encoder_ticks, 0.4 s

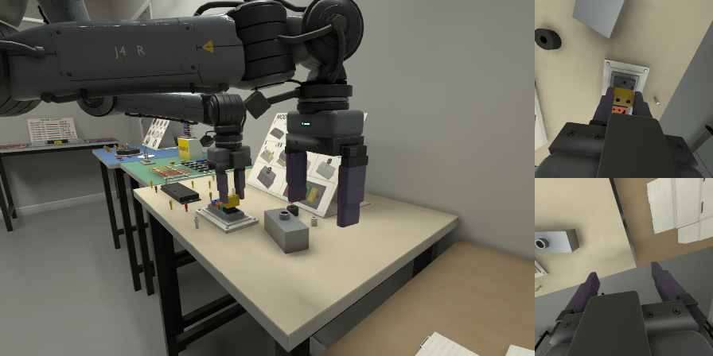R joints -21 -8 24 123 6 -101 -23, 268 -369 155, 0 0 -100, -14 -99 0, 94. L joints 7 -3 -38 81 -62 -87 10, 318 -41 73, 0 -1 -100, -100 0 0, 35. Torso joints 670. Base. Camera 2 -600 280, 59 77 -25, 79 -61 -2
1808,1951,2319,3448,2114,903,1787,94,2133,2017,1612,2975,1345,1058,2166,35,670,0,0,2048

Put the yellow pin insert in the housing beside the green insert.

1808,1952,2319,3448,2114,904,1787,94,2158,2042,1564,2947,1382,1106,2171,25,670,0,0,2048
